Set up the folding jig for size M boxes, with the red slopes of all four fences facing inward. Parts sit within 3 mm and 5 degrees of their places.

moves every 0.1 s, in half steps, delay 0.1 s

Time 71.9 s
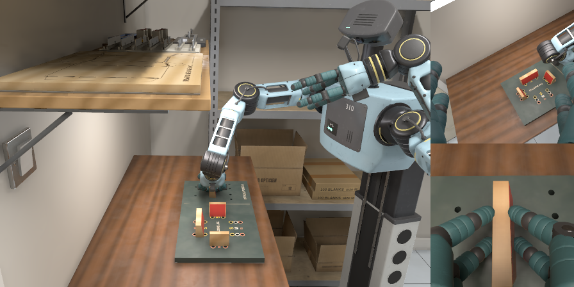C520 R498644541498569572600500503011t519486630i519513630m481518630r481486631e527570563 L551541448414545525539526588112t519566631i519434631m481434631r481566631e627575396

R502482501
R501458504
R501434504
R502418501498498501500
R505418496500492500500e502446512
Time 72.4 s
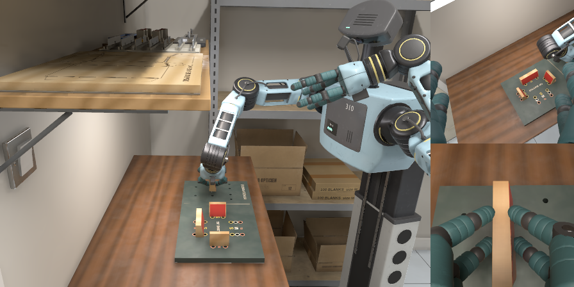C520 R498636541497570572600500504011t519486630i519513630m481518630r481486631e526566565 L551541448414545525539526588112t519566631i519434631m481434631r481566631e627575396

R507436489500478500500e505442496
R511460482499464498500e507450496
R517482472497452497500e506466498
R517492468495444497500e505472503
R519496467493440496500
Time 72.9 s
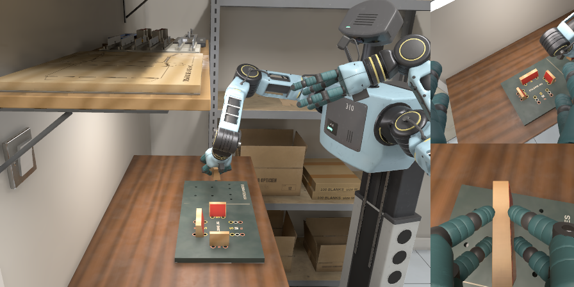C520 R500625535478571567595499532011t519486630i519513630m481518630r481486631e527553566 L551541448414545525539526588112t519566631i519434631m481434631r481566631e627575396

R519498467490438495500
R519498467489438491500
R517498468489436491500
R517498468488438489500e500488534
R517498466490438488500e498494536
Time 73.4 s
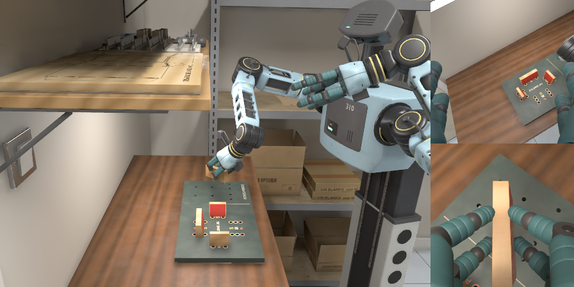C520 R503625527454578543568499573011t519486630i519513630m481518630r481486631e528548571 L551541448414545525539526588112t519566631i519434631m481434631r481566631e627575396

R517498466492438488500
R517498468494438487500
R517498468495438489500
R515498468497438490500
R515498466498436494500
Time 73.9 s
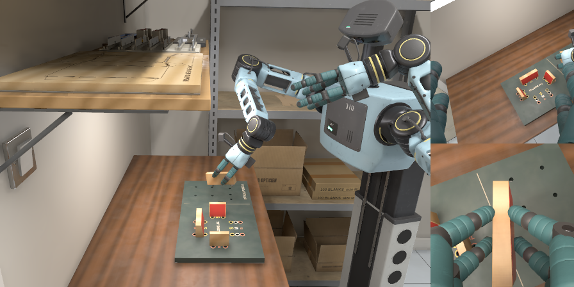C520 R507625518447584515525498597011t519486630i519513630m481518630r481486631e528547578 L551541448414545525539526588112t519566631i519434631m481434631r481566631e627575396

R515498466499436496500t500514494i500476487
R515498466499438498500
R515498468500438500500e504492520
R515498468499436504500e504492522
R515498468498436507500e504494522
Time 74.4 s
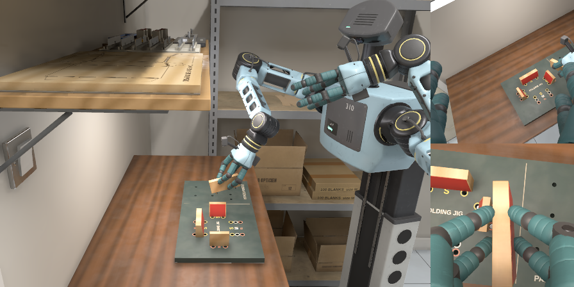C520 R509625510447584492481498598011t519486630i519513630m481518630r481486631e528546582 L551541448414545525539526588112t519566631i519434631m481434631r481566631e627575396

R517500468497436509500
R515500468493438511500
R515500466491438511500
R515500466491436511500
R513500467489436512500e504506528
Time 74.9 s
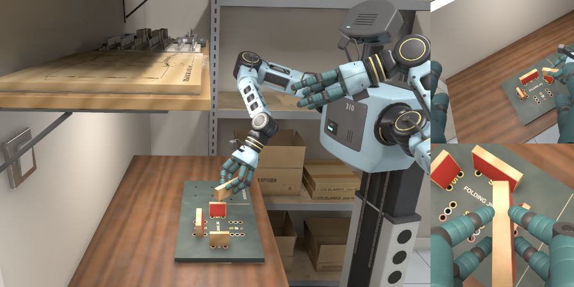C520 R513625501452579463436497577011t519486630i519513630m481518630r481486631e529546588 L551541448414545525539526588112t519566631i519434631m481434631r481566631e627575396

R513500469488436510500e504506528
R513498469488436508500e503516530
R513498467488436508500e499522525
R510500465489436505500
R510502465490438503500
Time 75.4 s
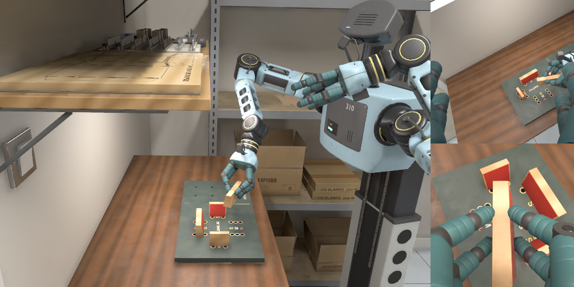C520 R516625491475572435405496531011t519486630i519513630m481518630r481486631e529548594 L551541448414545525539526588112t519566631i519434631m481434631r481566631e627575396

R511504467492444500500
R508510472494452502500
R503526482496466501500
R502544491498480501500
R501556498
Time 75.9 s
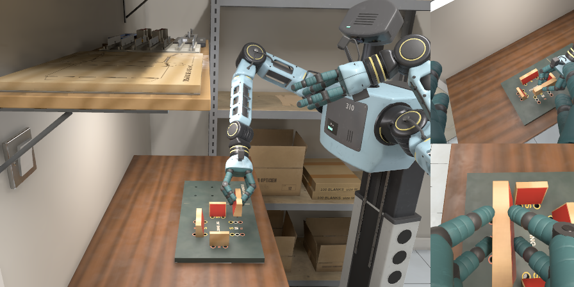C520 R518630485499569428400496498011t519486630i519513630m481518630r481486631e531538579 L551541448414545525539526588112t519566631i519434631m481434631r481566631e627575396

R501558502
R499544504
R501526504
R502512501
hold
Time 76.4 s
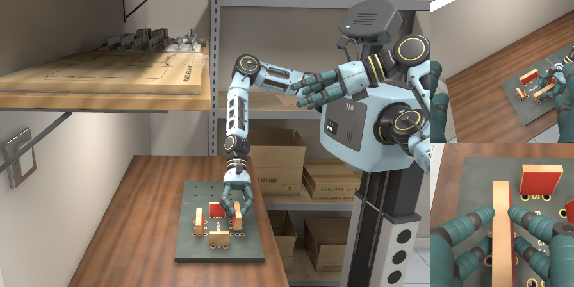C520 R518639485499569428400496497011t519486630i519513630m481518630r481486631e527548580 L551541448414545525539526588112t519566631i519434631m481434631r481566631e627575396

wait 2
R501498504
hold
R504502501
R506506500501502498500
R506510500
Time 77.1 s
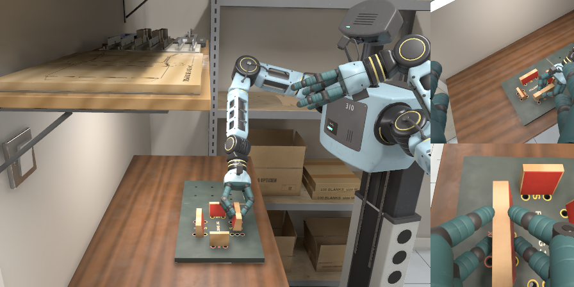C520 R518639485499569428400496497011t519486630i519513630m481518630r481486631e527549580 L551541448414545525539526588112t519566631i519434631m481434631r481566631e627575396

R504510501
R502512501
R501512502
R501512502
R501510502
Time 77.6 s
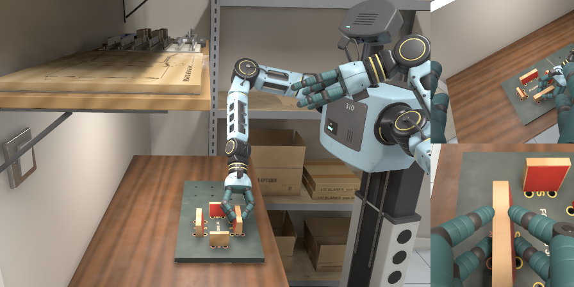C520 R519642484500570428400497498011t519486630i519513630m481518630r481486631e527552580 L551541448414545525539526588112t519566631i519434631m481434631r481566631e627575396

R503510503
R503510503
hold
hold
hold
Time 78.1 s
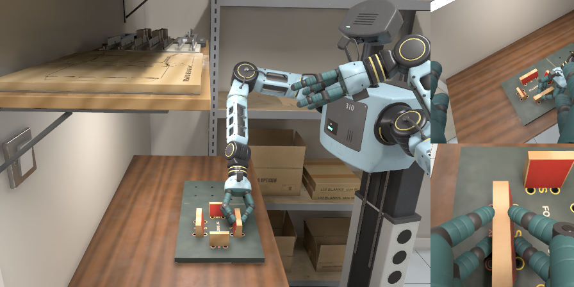C520 R519644484499570428400497498011t519486630i519513630m481518630r481486631e526555580 L551541448414545525539526588112t519566631i519434631m481434631r481566631e627575396

Rt500507498i500487495m500487496r500513495
Rt500499500i500499500m500499500r500499500
Rt500498500i500502500m500502500r500498500
R501502502t500496500i500504500m500504500r500496500
hold
Ri500503500r500497500
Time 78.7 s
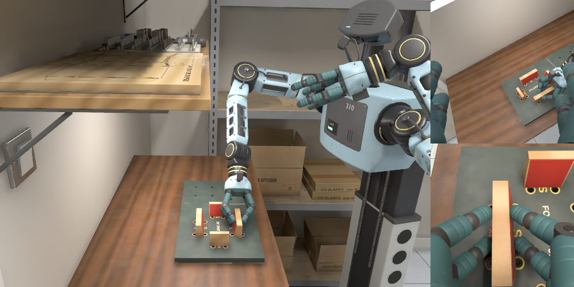C520 R519644484499570428400497498016t519483631i519515631m481520631r481483631e526555580 L551541448414545525539526588112t519566631i519434631m481434631r481566631e627575396

Rm500499500
hold
Rr500496501
hold
Rr500496501
Rr500496501e499514511
R502500501r500495501e499532525
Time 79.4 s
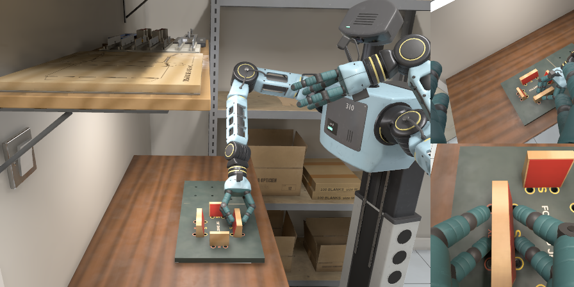C520 R518644484499570428400497498021t519481631i519518631m481520631r481482630e526555581 L551541448414545525539526588112t519566631i519434631m481434631r481566631e627575396

Re498556542
R504500501498498501500e502582556 Le502500499
Re508596562
R501498502e516606554
Re522602546
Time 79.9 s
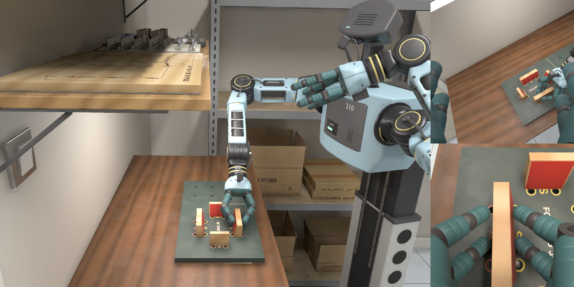C520 R519645484500570428400497497021t519481631i519518631m481520631r481479631e526567589 L551541448414545525539526588112t519566631i519434631m481434631r481566631e627575396

Re530604537
Rt500499500i500502500r500500501e534598529
R499496504t500496500i500505500m500503500r500498500e531578520
R499492504t500496500i500505500e518542511
R499472502t500496500i500504500m500503500
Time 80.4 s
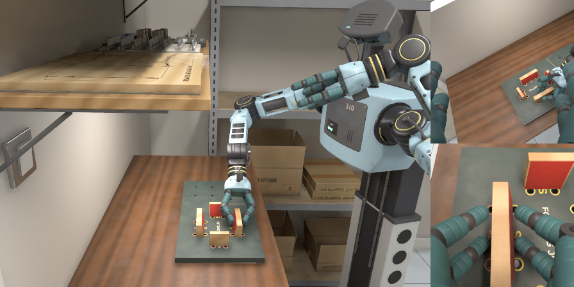C520 R519644485500570428400497497027t519478631i519522631m481522631r481477631e533591598 L551541448414545525539526588112t519566631i519434631m481434631r481566631e627575396

R501448502
R502418506
R503394510i500501500
R503386524
R503396543
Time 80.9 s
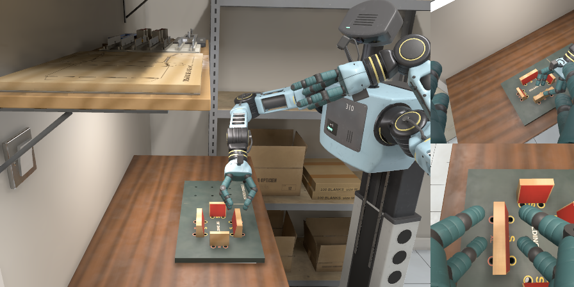C520 R519626486500569428400497498032t519476631i519524631m481524631r481476631e532584601 L551541448414545525539526588112t519566631i519434631m481434631r481566631e627575396

R503420564500500500500
R502450581
R501474587
R502490581
R503498564
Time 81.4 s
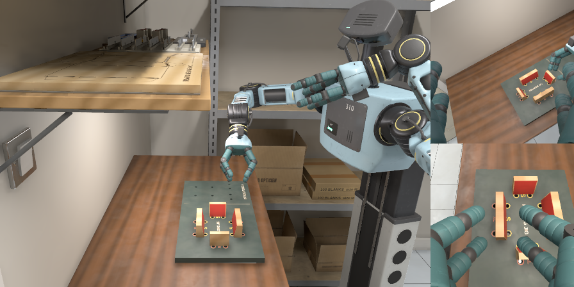C520 R519614503499569428400497498032t519476631i519524631m481524631r481476631e538578616 L551541448414545525539526588112t519566631i519434631m481434631r481566631e627575396

R502500541
R503502522
hold
R501500504
hold
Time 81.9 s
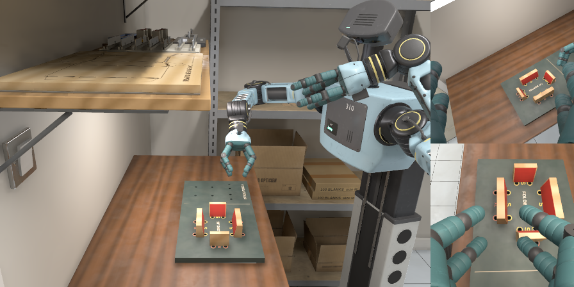C520 R519615508500569428400497498032t519476631i519524631m481524631r481476631e542577621 L551541448414545525539526588112t519566631i519434631m481434631r481566631e627575396

hold
hold
hold
hold
hold
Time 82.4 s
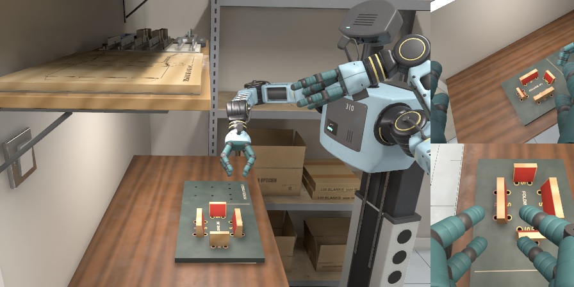C520 R519615508500569428400497498032t519476631i519524631m481524631r481476631e542577621 L551541448414545525539526588112t519566631i519434631m481434631r481566631e627575396

hold
hold
hold
hold
hold
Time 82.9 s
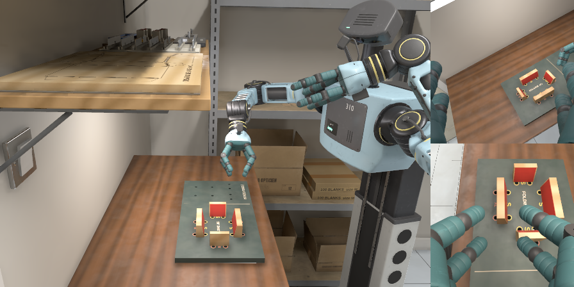C520 R519615508500569428400497498032t519476631i519524631m481524631r481476631e542577621 L551541448414545525539526588112t519566631i519434631m481434631r481566631e627575396

done
